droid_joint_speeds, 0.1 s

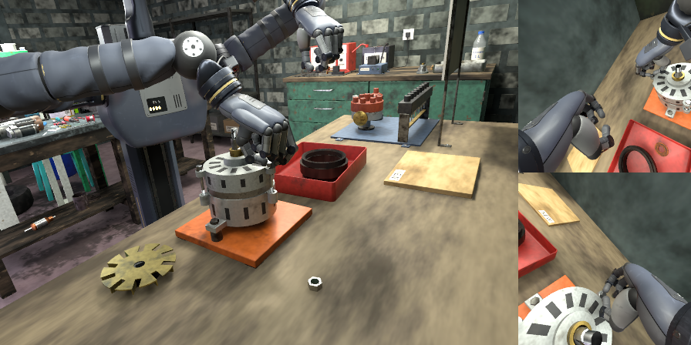R joints 96 29 -90 96 73 -62 39, 587 -19 141, 0 1 -100, 84 54 1, 0, tips 13 37 106, 19 57 108, 6 44 63, -10 42 57, -22 41 52. L joints 136 51 -113 112 94 -66 46, 515 182 273, 1 0 -100, -97 26 -1, 6, tips 18 -32 106, 18 -62 108, 7 -44 74, -10 -40 66, -21 -39 60. Torso joints 608. Camera 1002 -344 345, -75 55 -37, 62 78 -9

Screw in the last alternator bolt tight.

[0.11, -0.31, -0.11, 0.07, -0.51, -0.79, 1.57, 1.00, 0.000, 0.000, 0.000, 0.000, 0.000, 0.000, 0.000, 0.000, 0.000, 0.000, 0.000, 0.000, 0.000, 0.000, 0.000, 0.00, 0.01, 0.00, 0.01, 0.00, 0.00, 0.00, 0.94, 0.000, 0.000, 0.000, 0.000, 0.000, 0.000, 0.000, 0.000, 0.000, 0.000, 0.000, 0.000, 0.000, 0.000, 0.000, 0.002]
